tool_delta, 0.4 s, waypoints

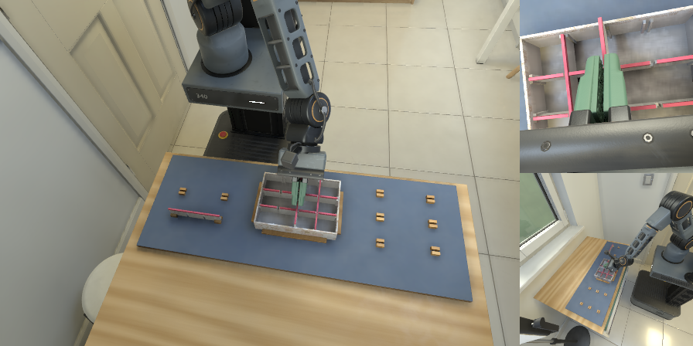R 26 613 318, -14 66 -74, -98 0 19, 2. Base. Camera 684, -8 84 53, 100 9 0

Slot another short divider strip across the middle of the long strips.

R487500512500500500498 B500500500
